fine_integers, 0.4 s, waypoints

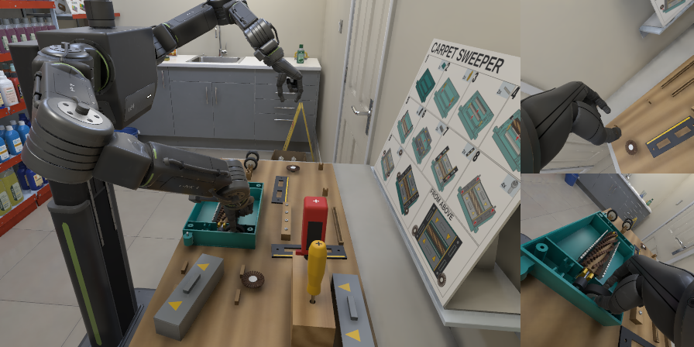R 411 -201 64, 1 2 -100, 0 100 2, 4, tips 13 28 104, 13 50 106, 6 38 54, -9 35 48, -18 34 44. L 530 136 300, 0 0 -100, -100 0 0, 17, tips 13 -19 104, 13 -59 105, 6 -37 62, -8 -33 55, -18 -33 50. Base. Camera 531 -886 548, -8 89 -44, 100 9 1
41085,-20091,6444,32,31328,336,369,1296,2771,10423,1311,5016,10553,564,3784,5425,-872,3530,4836,-1814,3421,4439,53043,13647,29977,22210,-22193,-66,1667,1284,-1878,10446,1279,-5917,10481,557,-3692,6203,-810,-3342,5545,-1804,-3276,4990,0,0,0

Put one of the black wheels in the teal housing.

41081,-20113,6453,30,31332,337,745,1293,2493,10411,1300,5364,10553,562,3782,5409,-841,3506,4852,-1781,3417,4437,53057,13691,29998,22203,-22186,-55,1637,1211,-1936,10446,1268,-5833,10476,554,-3699,6221,-813,-3334,5543,-1792,-3210,4918,-7,-91,2
